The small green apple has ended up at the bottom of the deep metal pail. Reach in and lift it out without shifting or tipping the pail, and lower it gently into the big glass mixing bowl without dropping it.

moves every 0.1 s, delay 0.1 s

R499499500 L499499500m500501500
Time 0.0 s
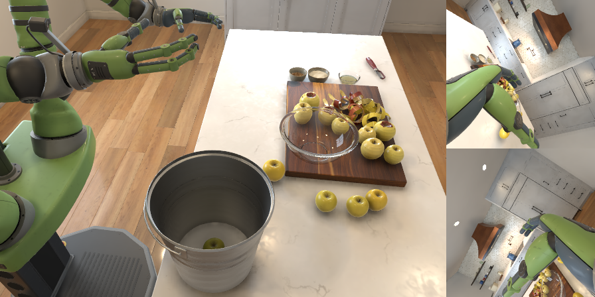C543 R472568402571490569569495428118t515472641i523610644m506610644e334557339 L480616515557501418419487444118t515527641i523390644m506390644e359555521

R498499499 L500500498500501500500t500499500i500501500
R498499497 L502500496500504500500t500494502i500504501m500502500
R496498494500501500500 L505502492501507500500t500498501i500503500m500503500
R494497491500502500500 L508502488501511500500t500496501i500504500m500505500
R492496487500503500500 L511504483502515500500t500495500i500503499m500505500
R490495484500503500500 L514504478502519500500i500504500m500505500
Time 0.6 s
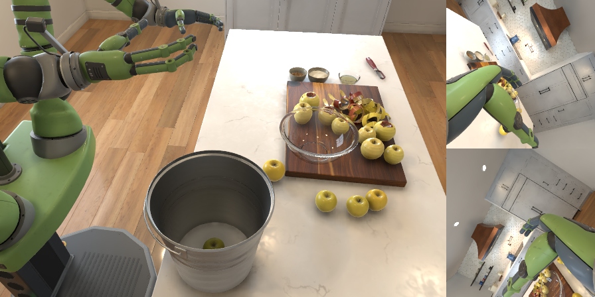C543 R472567401572490569569495427118t515472641i523610644m506610644e332557339 L482617513551502414415487449115t515524642i523394644m506393644e362556523

R489495481500504500500 L516505473504521501500t500495500i500505500m500505500
R488494478500504500500 L517506471505522501500t500496500i500505500m500505500
R486494476500504500500 L518506468506522502500t500496503i500505500m500505500
R485493475500505500500 L518506466506522502500t500496501i500505500m500505500
R484493474500505500500 L518505464508521502500t500494500i500505500m500505500
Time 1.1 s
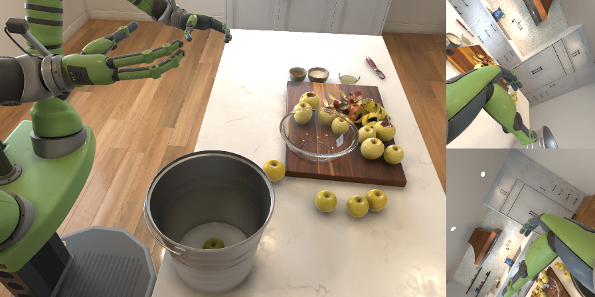C543 R467565393576490565565495424118t515472641i523610644m506610644e324559338 L487619501523507403404488476100t515516643i523401644m506401644e376559528

R484492472500505500500 L518505462509521502500i500505500m500505500
R483492472500505500500 L517504459510520502500t499501499i500504500m500504500
R483492471500505500500 L517505457511520502500t499499500i500501500m500501500
R483492472500506500500 L516504454512519502500t500496502i500503500m500501500
R483492472500506500500 L514504451514518501500t501497499i500501500
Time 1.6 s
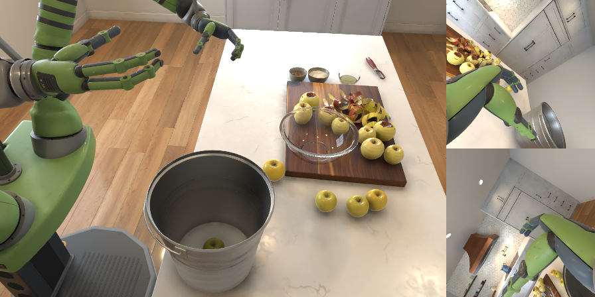C543 R461562381580490559559495419118t515472641i523610644m506610644e313562337 L493623484492521403401486506092t515514645i523408644m506408644e391563530

R484493474500505500500 L512503447515517500500t500499500i500502500m500501500
R485493475500505500500 L510503444516515498500t500495500i500505500m500503500
R486494477500504500500 L507502441517514497500t500501500i500501500m500501500
R487494479500504500500 L503501438518513495500t500497500i500502500m500502500
R488494482500504500500 L499500436518511492500t500502498i500497500m500499500
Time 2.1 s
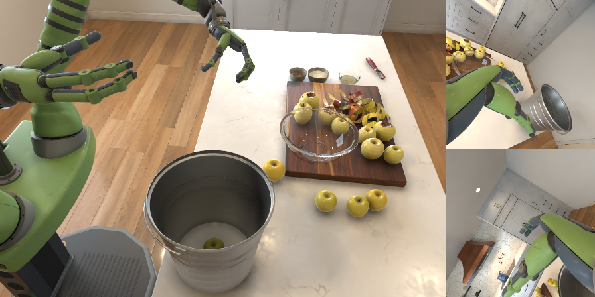C543 R455560370585490553552495415118t515472641i523610644m506610644e303565339 L497626462468541415405482527082t515508645i523412644m506410644e403566525

R490495484 L495499435518509489500
R492496488500502499500 L491498437517507487500
R494497492500502499500 L487497439517505485500
R496498496 L485496441516504483500
L483496443515503482500
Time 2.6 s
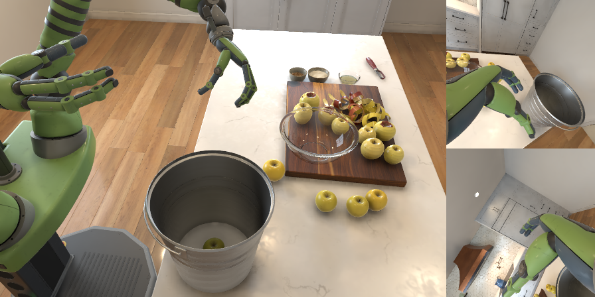C543 R452558363587490549549495413118t515472641i523610644m506610644e298567341 L495628436466566433407488536086t515510643i523409644m506409644e405564515

L482496445515502482500
L481496447514502482500
L482496447514502482500
L482497447514502482500
L483500445515503482500
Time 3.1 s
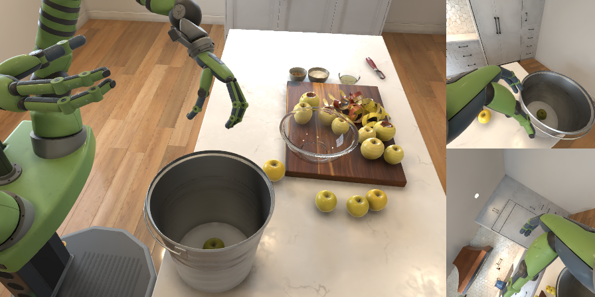C543 R451558362587490548548495412118t515472641i523610644m506610644e298567341 L489628414484586451408504538086t515510643i523409644m506409644e399559505

L485504444516504483500
L489512444517506486500
L494519445518508489500
L499529450518510492500
L503539456519511495500
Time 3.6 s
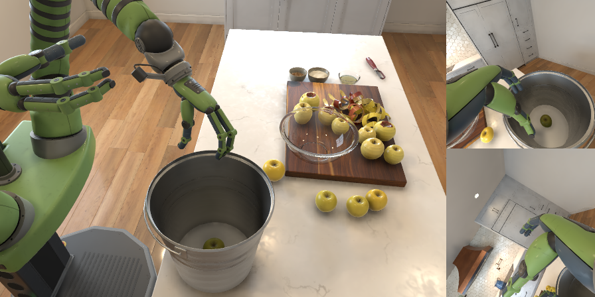C543 R451558362587490548548495412118t515472641i523610644m506610644e298567341 L484631391502596473413515547086t515510643i523409644m506409644e396557484

L507548465518510500500
L509556474516507506500
L511561482514503510500
L511564487513501513500
L511565489512500514500
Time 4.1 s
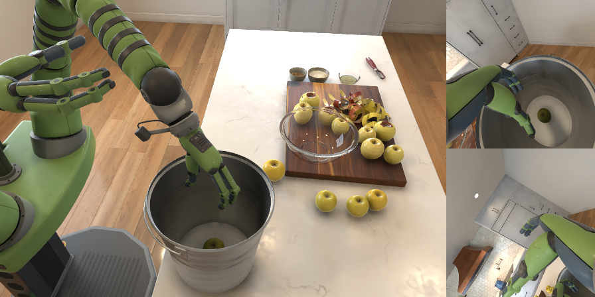C543 R451558362587490548548495412118t515472641i523610644m506610644e298567341 L487652377498600499420499560086t515510643i523409644m506409644e408566462

L510566491511500514500
L509563493509500511500
L506557495
L504547497
L502538499
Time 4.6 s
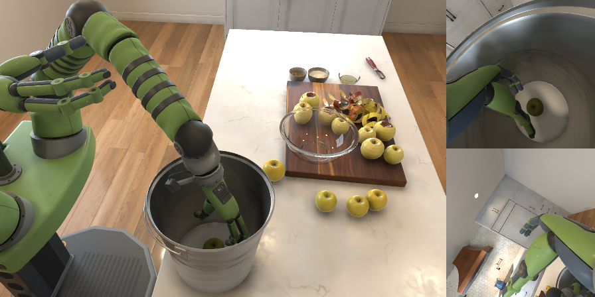C543 R452558362587490548548495412118t515472641i523610644m506610644e298567341 L490680374481597515422476558086t515510643i523409644m506409644e423583447

L502527500
L501517500
L500508501
hold
hold
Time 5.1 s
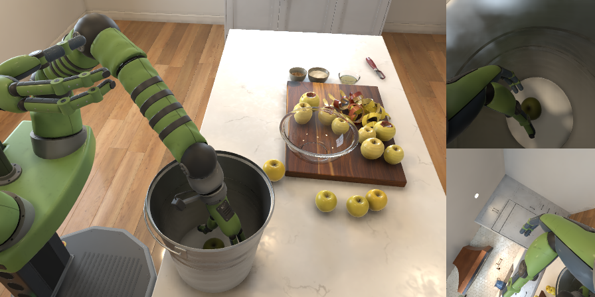C543 R451558362587490548548495412118t515472641i523610644m506610644e298567341 L491692373480597515422475558086t515510643i523409644m506409644e426589444

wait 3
R498499502 L499498501
R497498503 L498497502
hold
hold
L499499501
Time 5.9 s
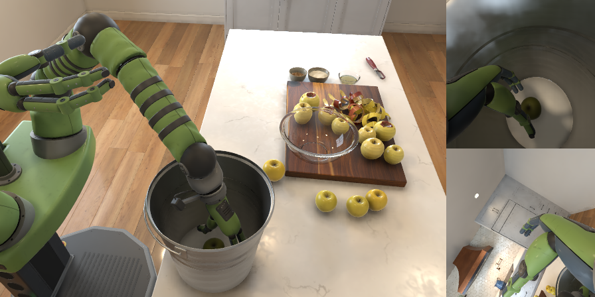C543 R451557362587490548548495412118t515472641i523610644m506610644e297567342 L491692373481597515422476558086t515510643i523409644m506409644e425588444

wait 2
L498505502
L496511502
L494519503
L493522504
L493522504
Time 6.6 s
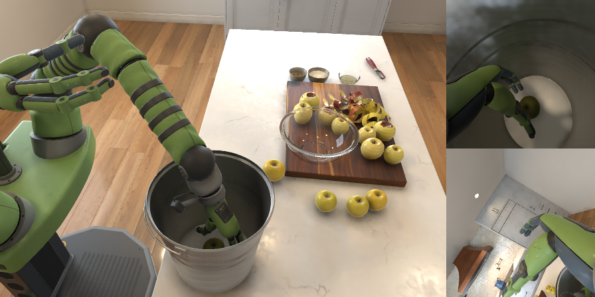C543 R451557363587490548548495412118t515472641i523610644m506610644e297567342 L490695374481597515422476558086t515510643i523409644m506409644e425589444

L494518504t500499500i500503500m500503500
L495513503i500502500m500501500
L497508502t500494502i500505500m500503500
Lt500498500i500501500m500501500
Lt500497501i500503500m500502500
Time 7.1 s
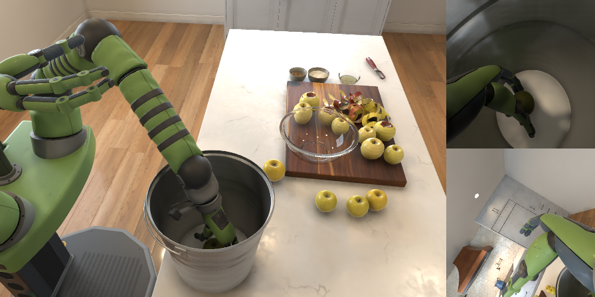C543 R451557363587490548548495412118t515472641i523610644m506610644e297567342 L488702375481597515422476558082t515508644i523412644m506411644e426591442

Lt500503499i500499500m501500500
Lt500501499m500499500
Lt500501499m500499500
hold
Lt500497501i500506500m500506500
L499500501t500492502i500511500m500512500
Lt500488502i500512500m500512500
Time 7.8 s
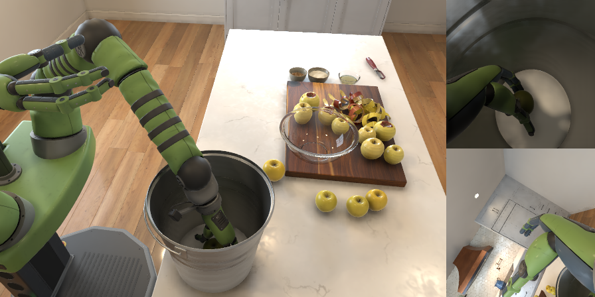C543 R451557363587490548548495412118t515472641i523610644m506610644e297567342 L488703375481597515422476558076t515506644i523415644m506414644e426591442

Lt500489502i500511500m500512500
Lt500496501i500502499m500500499
Lt500491502i499506498m500502498
Lt500485503i499509498m500503498
L500500501
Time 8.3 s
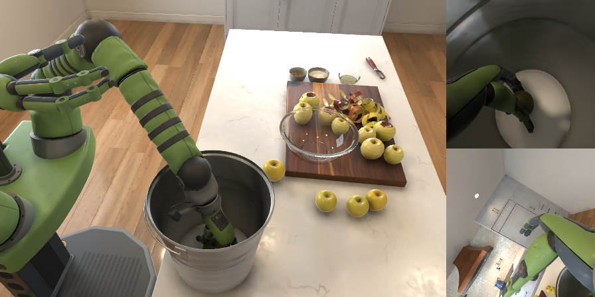C543 R451557363587490548548495412118t515472641i523610644m506610644e297567342 L488703375481597515422476558064t515499646i523421644m506420643e426591442

L500497501t501484503i499512498m500507499
L500493501
L499483502
L499471501i499513498
L499456501499500500500
L499443501499499500500
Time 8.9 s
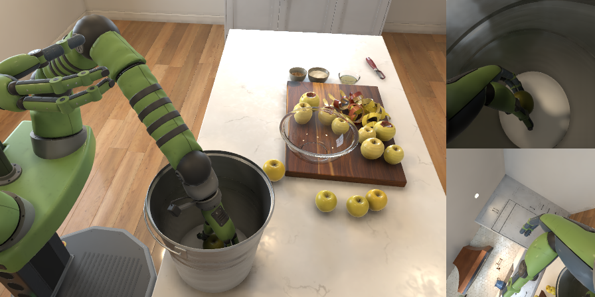C543 R451557363587490548548495412118t515472641i523610644m506610644e297567342 L488697375481597515422476558062t515498646i523421644m506420644e425589443

L500434502498497500500
L499429502496495499500
L499429503495493499500
L499429503494492499500
L499429503493491499500
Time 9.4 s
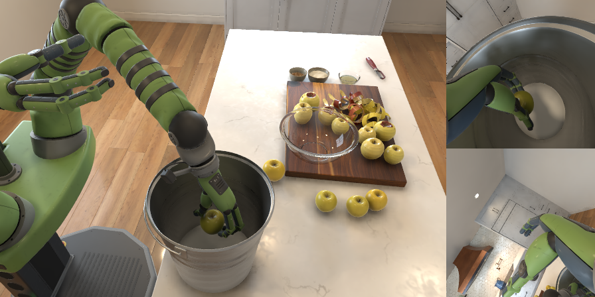C543 R451557363587490548548495412118t515472641i523610644m506610644e297567342 L488670375481598509419479554062t515498646i524421644m506420644e419578451

L500429503493490499500
L501429506492489499500
L504431510492489499500
L512438521491488499500t501488502
L522449534491488498500
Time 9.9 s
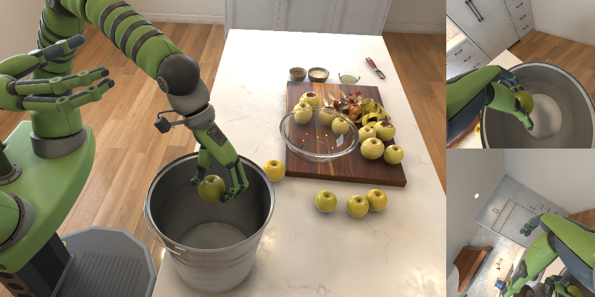C543 R451557362587490548548495412118t515472641i523610644m506610644e297567342 L489640376482598495411486543062t515498646i524421644m506420644e411569458

L531465546491487498500
L537481554491487498500
L539494557491487498500
L540501559490487498500
L540504559490487498500
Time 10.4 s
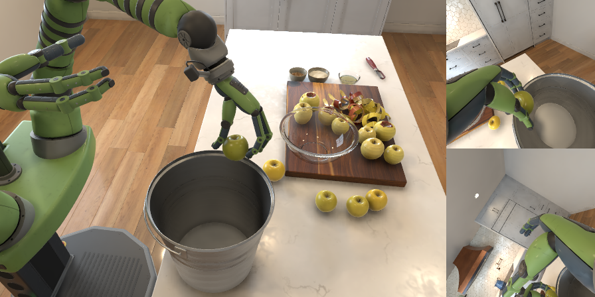C543 R451557363587490548548495412118t515472641i523610644m506610644e297567342 L504629395487597478404493527062t515498647i523421644m506421644e411565471

L540507559490487498500
L539511557491487498500
L539515556491487498500
L538519555491487498500
L537523555491487498500
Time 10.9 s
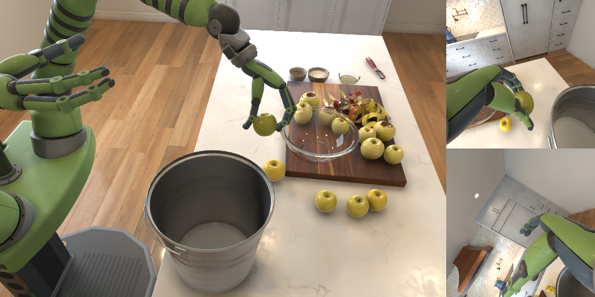C543 R451557363587490548548495412118t515472641i523610644m506610644e297567342 L523633418495593463400498509062t515498647i523421644m506421644e415566483

L537526554491487498500
L536528553491488498500
L536530552492489498500
L535531551492490498500
L536531551493490499500t501489501i498511498
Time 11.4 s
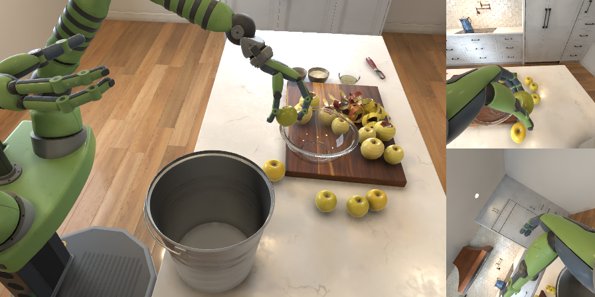C543 R451557363587490548548495412118t515472641i523610644m506610644e297567342 L540645439504587451400500491062t515498647i523422644m506421644e423571493

L536532550493491499500
L536534547494492499500
L536539542495493499500
L536543535497495499500
L535547527498497499500
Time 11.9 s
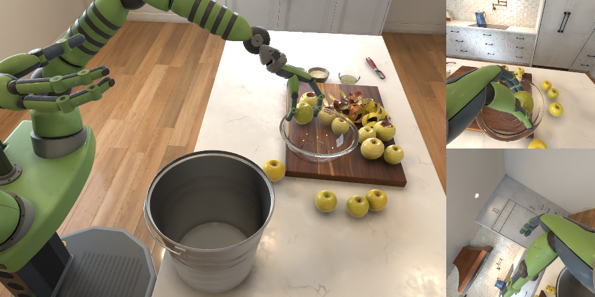C543 R451557363587490548548495412118t515472641i523610644m506610644e297567342 L556660459511582444402499479063t515499646i523421644m506421644e434583504

L531546519
L525540511
L517529505
L510519501
L504509500
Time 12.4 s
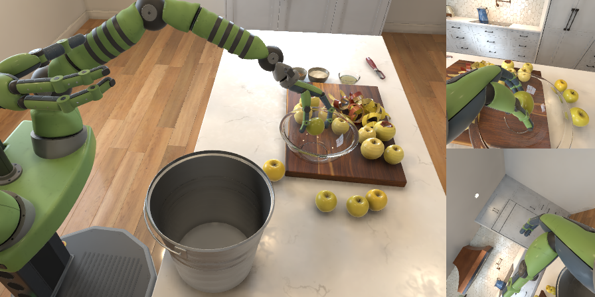C543 R451557363587490548548495412118t515472641i523610644m506610644e297567342 L568677465513582444403499477063t515499646i523421644m506421644e446600507

L501503500
hold
hold
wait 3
L499499499
hold
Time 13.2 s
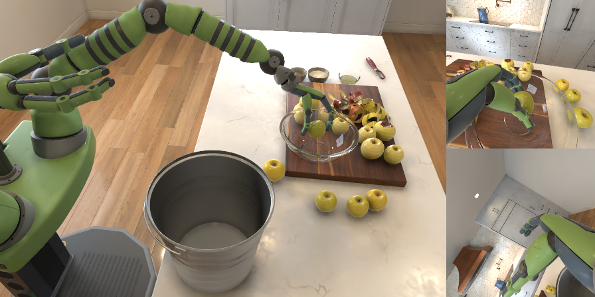C543 R451557363587490548548495412118t515472641i523610644m506610644e297567342 L569679465513582444403500477063t515499646i523421644m506421644e448603507

hold
hold
L500503499
L502509498
L503517498
L504522498
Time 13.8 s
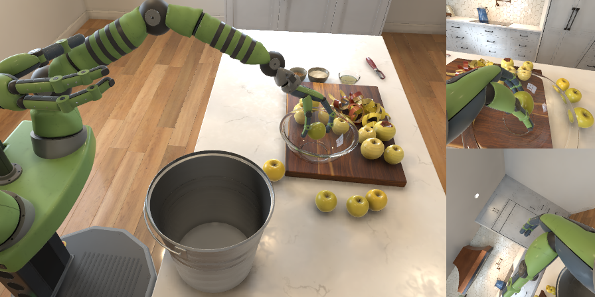C543 R451557363587490548548495412118t515472641i523610644m506610644e297567342 L570682464513582444403500477063t515499646i523421644m506421644e448604506

L502523499
L501522499
L500519500
L499517499
L499513500m500505499
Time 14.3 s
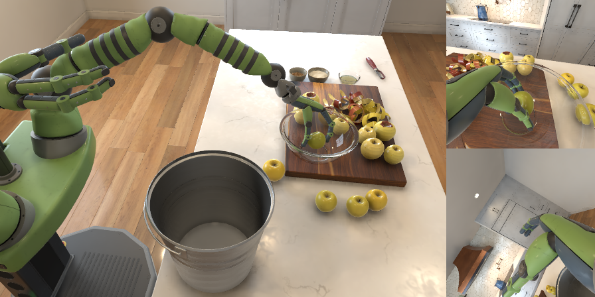C543 R451557363587490548548495412118t515472641i523610644m506610644e297567342 L571691464513582444403500477063t515499646i523421644m506421644e451610507

L499510500
L499507501
L499504500
L499502500
hold
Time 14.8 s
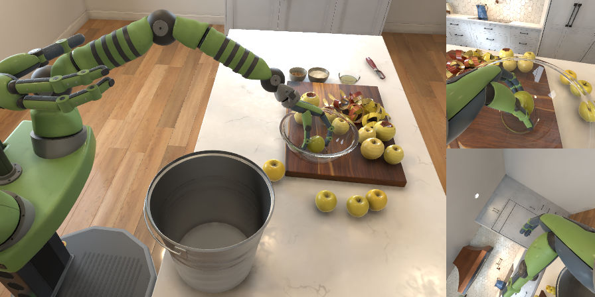C543 R451557363587490548548495412118t515472641i523610644m506610644e297567342 L571695464513582444403500477063t516499646i523421644m506421644e452613507

hold
L499501500t499494501i500505500m500503500
Lt499500500i500500501m500500501
L499500500t500501500i500499500m500499500
Lt500501500i500499500m500498500
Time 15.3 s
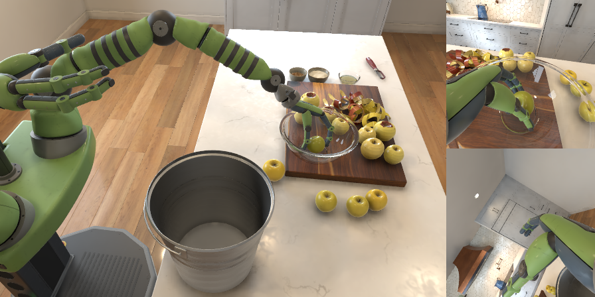C543 R451557363587490548548495412118t515472641i523610644m506610644e297567342 L571695464513582444403500477065t516500646i523420645m506420645e452613507

Lt500501500i500498499m500498499
Lt500502500i500497500m500497500
L498497501t499509498i500490500m500491500
L498492503t499512497i500489500m500490500
L498483504t499511497
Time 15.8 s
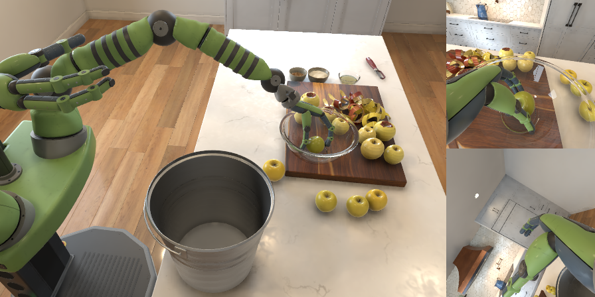C543 R451557363587490548548495412118t515472641i523610644m506610644e297567342 L571695464513582444403500477079t516507645i523413644m506413644e452613507

L497474506t499503499
L497464507t500498500
L496456510
L492448511
L487443511
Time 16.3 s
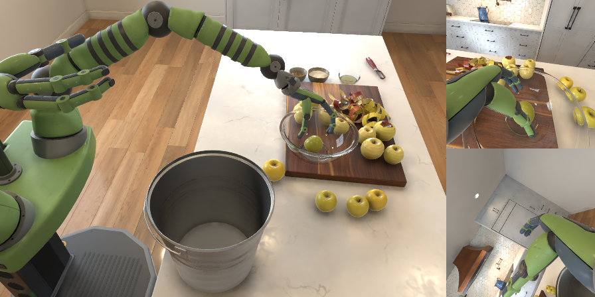C543 R451557363587490548548495412118t515472641i523610644m506610644e297567342 L570682467513582444403500477089t515511643i523407644m506408644e449606508

L475443508
L464449504
L453458500
L447467496
L446474495
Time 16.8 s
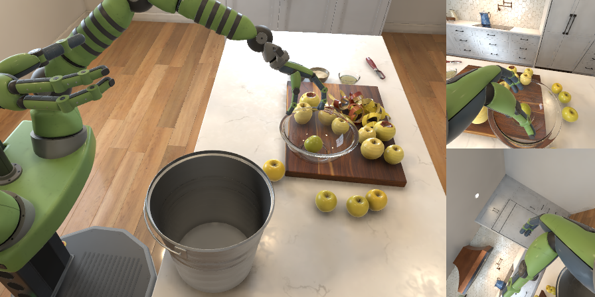C543 R451557363587490548548495412118t515472641i523610644m506610644e297567342 L557661469514582444403500477088t515511643i523407644m506408644e437588511

L451479495
L461484496
L471489497
L483493499
L491496499
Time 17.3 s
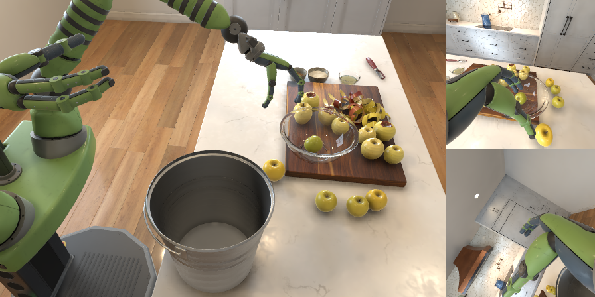C543 R451557363587490548548495412118t515472641i523610644m506610644e297567342 L540654468514582444403500477088t515511643i523407644m506408644e421574514

hold
hold
hold
hold
hold
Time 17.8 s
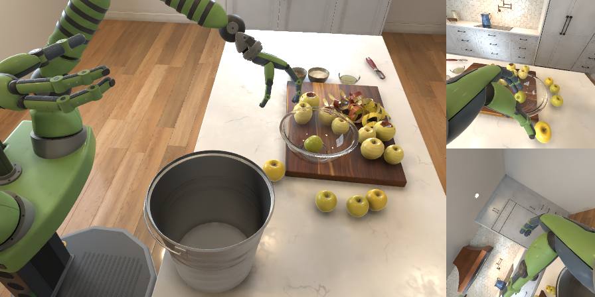C543 R451557363587490548548495412118t515472641i523610644m506610644e298567342 L539653467513582444403500477088t515511643i523407644m506408644e420573514

hold
hold
hold
hold
hold
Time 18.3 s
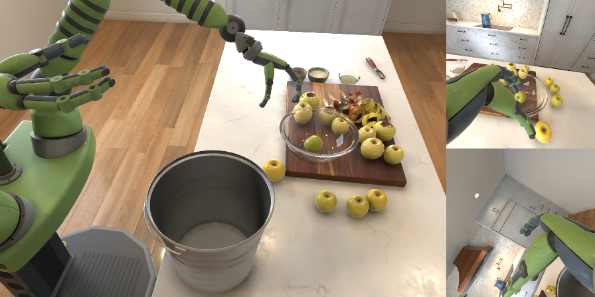C543 R451557363587490548548495412118t515472641i523610644m506610644e297567342 L539653467513582444403500477088t515511643i523407644m506408644e420573514

done
